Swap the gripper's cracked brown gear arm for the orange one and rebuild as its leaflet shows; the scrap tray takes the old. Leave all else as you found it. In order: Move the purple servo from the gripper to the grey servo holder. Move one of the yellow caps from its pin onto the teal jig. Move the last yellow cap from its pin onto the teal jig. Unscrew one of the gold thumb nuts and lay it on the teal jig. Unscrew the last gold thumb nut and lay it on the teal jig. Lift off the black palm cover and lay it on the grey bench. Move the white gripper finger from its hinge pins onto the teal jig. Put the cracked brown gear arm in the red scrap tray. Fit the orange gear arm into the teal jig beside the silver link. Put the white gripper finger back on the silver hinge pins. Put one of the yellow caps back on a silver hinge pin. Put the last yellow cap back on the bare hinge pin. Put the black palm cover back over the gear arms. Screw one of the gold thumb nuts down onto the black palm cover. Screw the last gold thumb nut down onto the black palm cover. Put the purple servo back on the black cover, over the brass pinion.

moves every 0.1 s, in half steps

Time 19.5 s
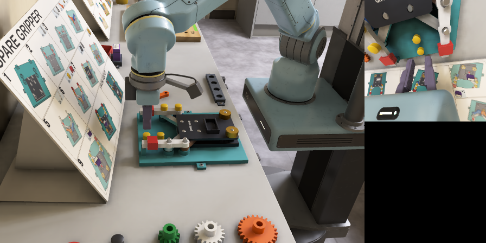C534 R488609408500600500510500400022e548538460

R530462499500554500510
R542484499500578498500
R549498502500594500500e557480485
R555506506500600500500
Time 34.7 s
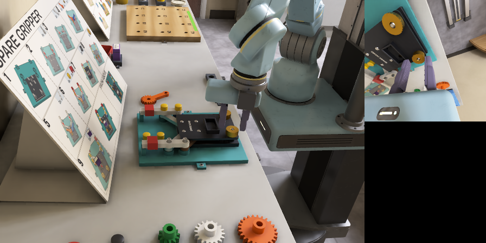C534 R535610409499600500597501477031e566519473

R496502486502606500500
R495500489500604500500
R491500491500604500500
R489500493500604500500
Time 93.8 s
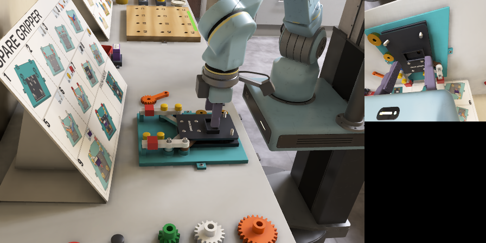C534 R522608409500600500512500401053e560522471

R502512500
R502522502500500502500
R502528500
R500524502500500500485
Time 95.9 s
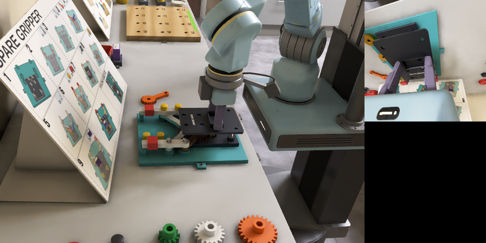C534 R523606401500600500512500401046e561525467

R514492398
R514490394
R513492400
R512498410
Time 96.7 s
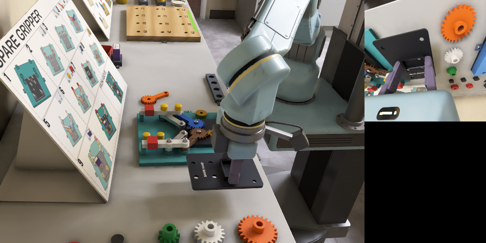C534 R527611369500600500512500401046e559549443

R500562502
R498534502
R500514502
hold
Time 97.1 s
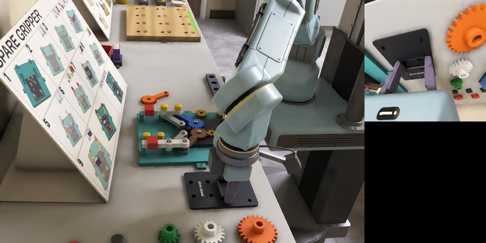C534 R526621369500600500512500401046e558551442

hold
R500502500500500500510
R500502500500500500506
hold
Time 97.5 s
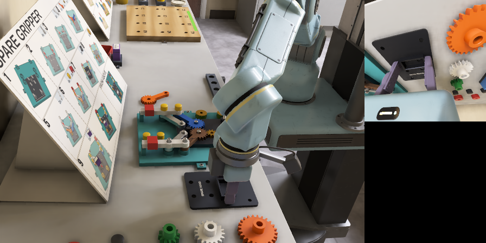C534 R527621369500600500512500401052e558551442

hold
R500492498
R500482496
R502462496
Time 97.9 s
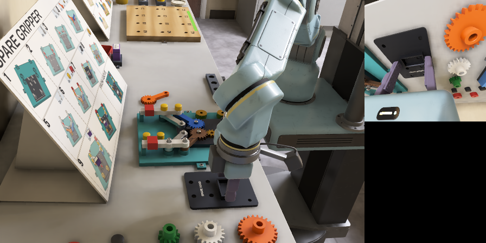C534 R527619369500600500512500401052e558551442

R502440498
R496432504
R488448516
R473470531500500500468
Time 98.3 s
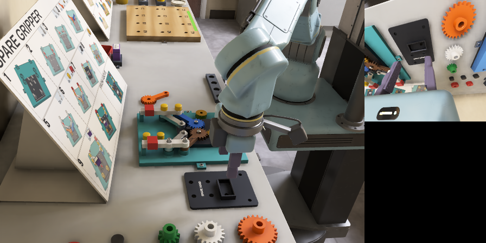C534 R525606371500600500512500401052e559547444

R457490549
R445502565
R440508573
R438506576
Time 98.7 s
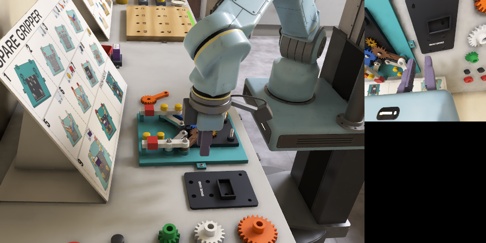C534 R513607385500600500512500401020e555540453

R440506573
R449506562
R465504544
R481502524
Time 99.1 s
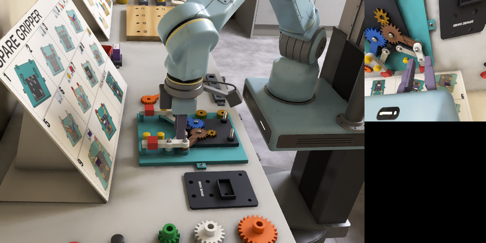C534 R504608397500600500512500401020e550536461

hold
hold
hold
hold
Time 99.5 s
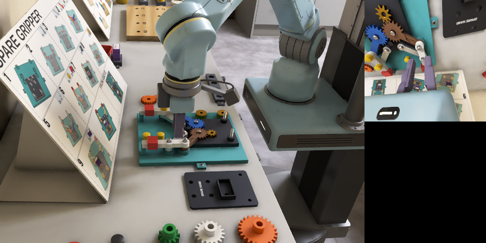C534 R503608398500600500512500401020e550535461

R500514500
R500528500
R500536500
R500530502500500500487
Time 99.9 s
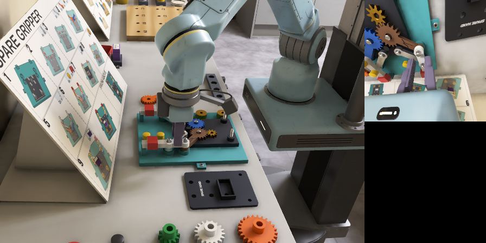C534 R503614398500600500512500401020e549536461

R500518502
R500508502
hold
hold
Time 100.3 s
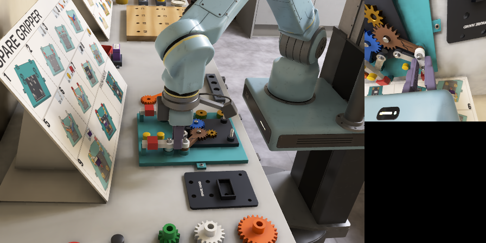C534 R503615398500600500512500401013e548537460

hold
R500492500
R500480500
R500466500
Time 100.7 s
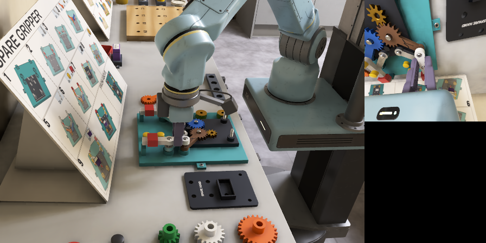C534 R503613398500600500512500401013e549536461

R500462500
R500474500
hold
R500500500
hold
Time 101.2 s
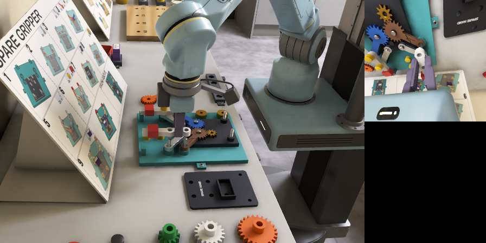C534 R503608398500600500512500401013e550535462

R502500500
R516498500
R536496500
R564492501500500502500
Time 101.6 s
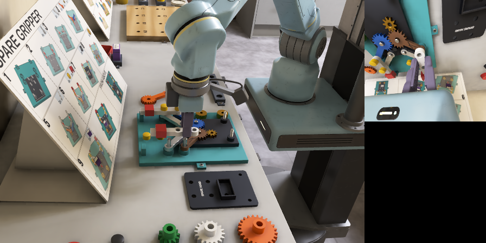C534 R509607398499600500512500401013e552533462

R587492502
R601490501e546462519
R595492501
R569506502
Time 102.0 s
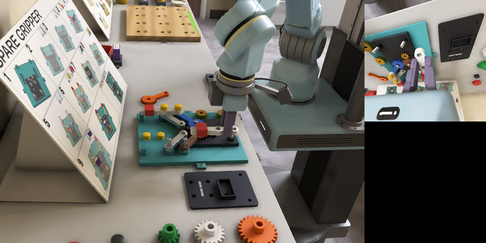C534 R529606398499600500512500401013e562525466

R546522501
R522548499
R508564499
R500558500
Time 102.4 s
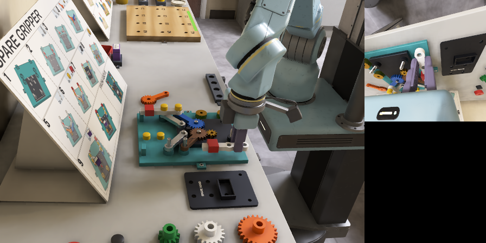C534 R533617398499600500512500401013e563526464

R498534500
R500514500
R500504500
hold
hold
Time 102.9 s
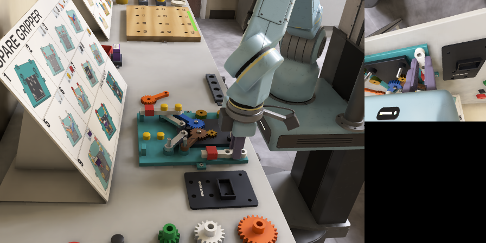C534 R533619398499600500512500401013e562527462

R500502500500500500510
R500502500500500500507
hold
hold
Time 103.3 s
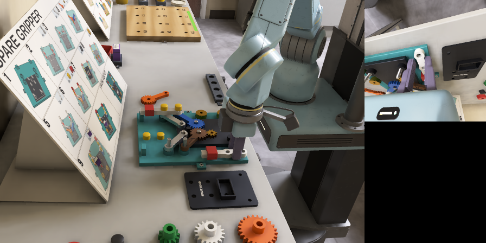C534 R533620398499600500512500401020e562527462

R500492498
R500480496
R500460498
R500442500
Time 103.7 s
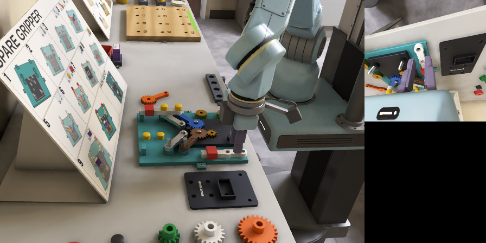C534 R533614398499600500512500401020e563526463

R494440501500518500500
R480454502502546502500
R468476506503572506497
R462490506501590508500
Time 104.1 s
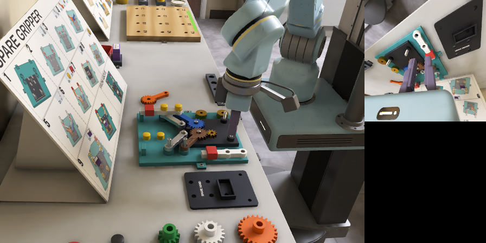C534 R528605398497600502473501404017e566524465

R459498509501598508500
R457500511499602508500
R459500511497600508500
R459500513497600510500
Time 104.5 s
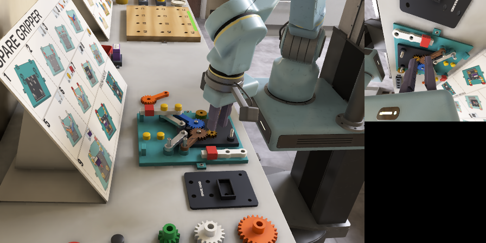C534 R519605401493600504414496449017e568526461

R459500513497602510500
R461500513495602513500
R463502512493600513500
R465508512491600513500
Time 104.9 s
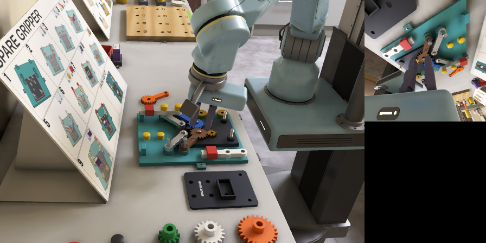C534 R511605404489599508403487523017e570529456

R471516511493582511500
R483524508497550506500
R492522503498524504500
hold
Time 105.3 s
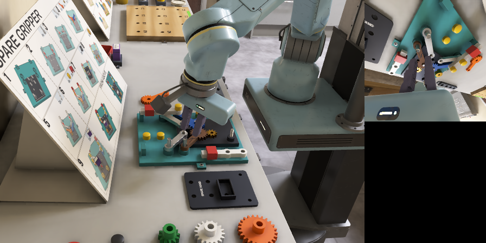C534 R508609405487599509418484554017e571532452

hold
hold
R500514500
R500528498
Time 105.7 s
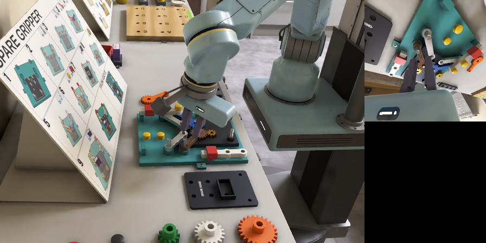C534 R508611405487599509417484554017e571532452

R500532498
R502526500498498500500
R504514500
R504506498
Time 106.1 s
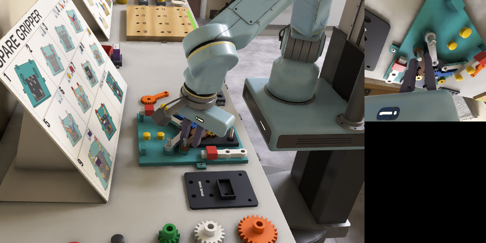C534 R508616405487599508417484554017e571534451

R504504498495500493500
R502506498490500485500
R502506500490500483500
R502504498490500483500
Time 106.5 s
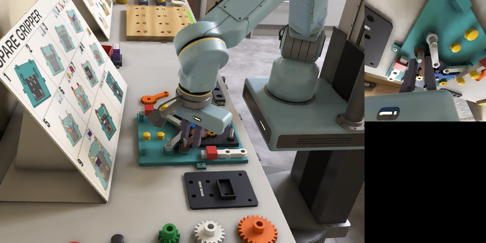C534 R508617405496600502416495554017e567533453

R502502498493500489500
hold
hold
R500502500500500500490
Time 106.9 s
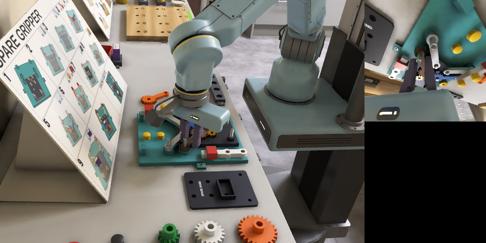C534 R508617404499600500416499554017e565533454

hold
hold
hold
hold
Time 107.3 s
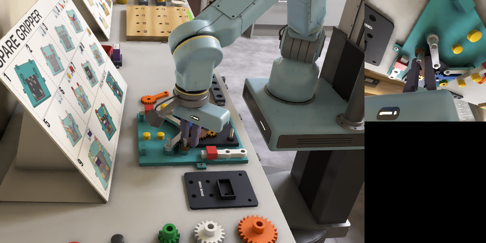C534 R508617404499600500416500554012e565533454

R500500500
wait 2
R500492500
R500484500
R500474500
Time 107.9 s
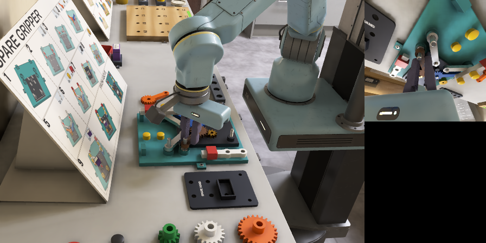C534 R508615404499600500416500554012e565533454

R500470500
R500466500
R500468500
R500478500
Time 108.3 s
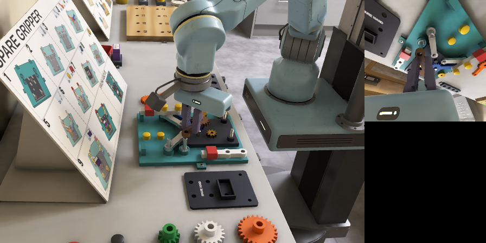C534 R508608404499600500416500554012e566531456

hold
hold
hold
R496500517500502500500
R492498539
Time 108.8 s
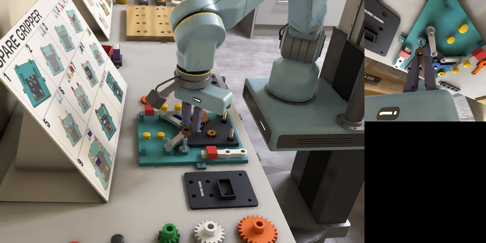C534 R508608406499600500416499555012e566530457

R486494568500504500500
R482492589500504500500
R480490603500506500500
R478490607500506498500
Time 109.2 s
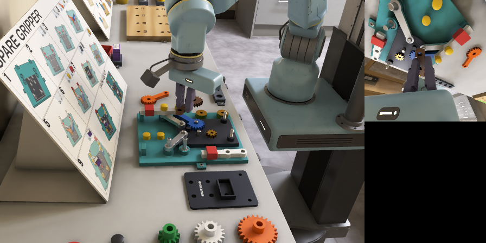C534 R505606424499600500418499557012e567523467

R478492603500504498500
R478492605502506500500
R480490605502506500500
R478490605500506500500
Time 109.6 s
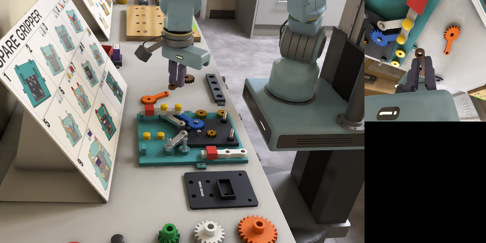C534 R500604446500600500420500560012e566516478

R476490607500506500500
R476492605500506500500
R469492602500506500500
R461492599500506500500
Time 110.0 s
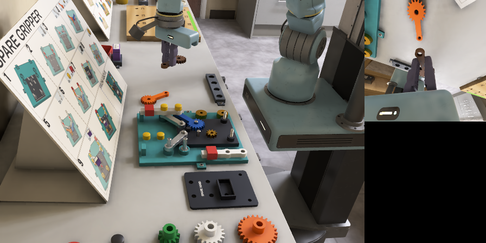C534 R495602469500600500423500564012e565513488

R450494592502506500500
R437494586502506500500
R424496573500506500500
R415496562500506500500
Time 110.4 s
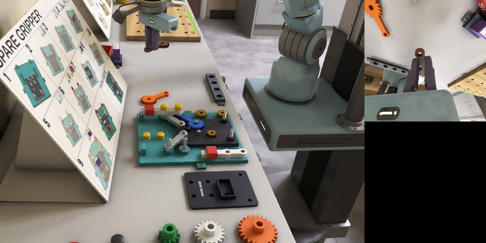C534 R484601486500600500426500567012e556515492

R405498551500506500500
R400500542500506500500
R397500532500506502500
R398500526500506502500
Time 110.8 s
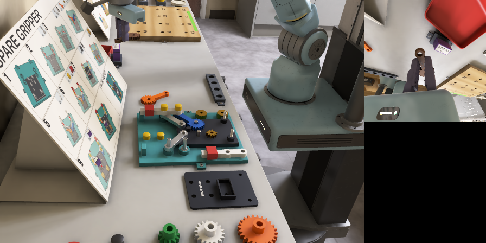C534 R461600498500600500429500571012e539525493

R398502524
R400506524500504500500
R420522519
R443540513500504502500
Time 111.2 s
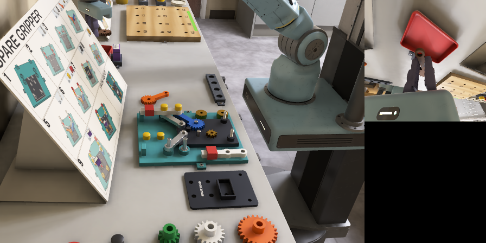C534 R442601503501600500432500573012e521541497

R472544505
R490540501
R500524498
hold
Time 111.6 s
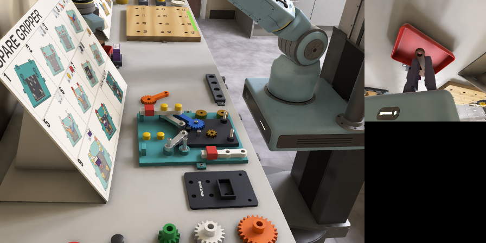C534 R437611504500600500432500574012e517546497

hold
hold
R503512492
R506526483
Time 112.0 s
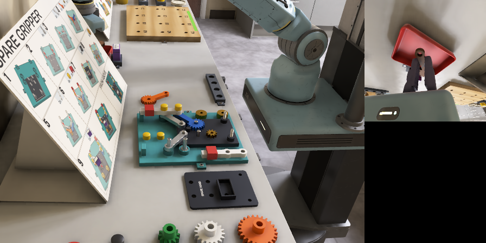C534 R437611504500600500432500574012e517546496

R506540483500502500500
R505544489
R501540494
R500528498
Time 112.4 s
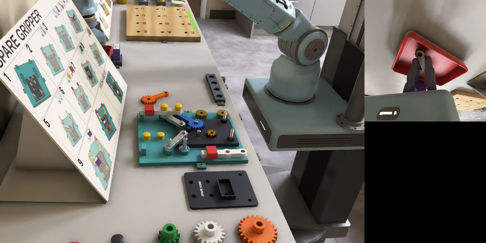C534 R438620501500600500433500574012e517548494

R500514500
hold
hold
R500506500500500500510
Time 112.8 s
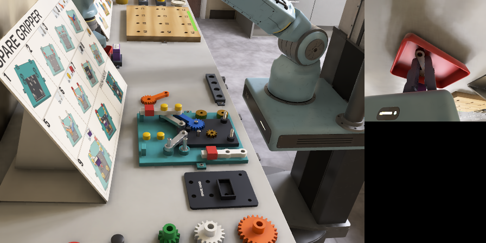C534 R438621501500600500433500574012e516548493

R500506500500500500507
hold
hold
R498494500
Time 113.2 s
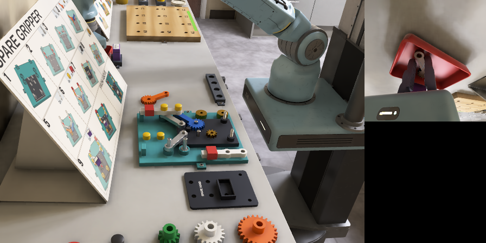C534 R438622501500600500433500574019e516548493

R498482502
R498458504
R498428502
R506418499500492500500
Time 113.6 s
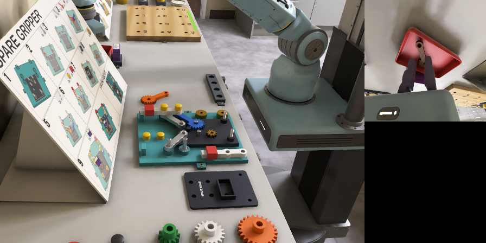C534 R438610501500600500433500574019e518546495

R520428496500478500500
R541450491500456500500
R565474487500430500500
R585490482500412500500e569426518
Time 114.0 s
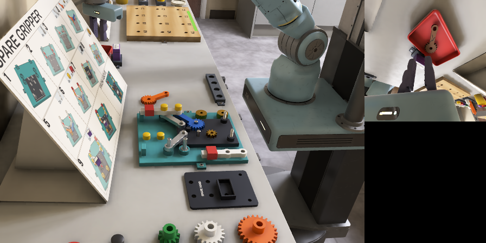C534 R448601499499600500409499541019e527534496

R594496481500402498500
R598498481500396500500
R598500479500398500500
R598500479502398500500
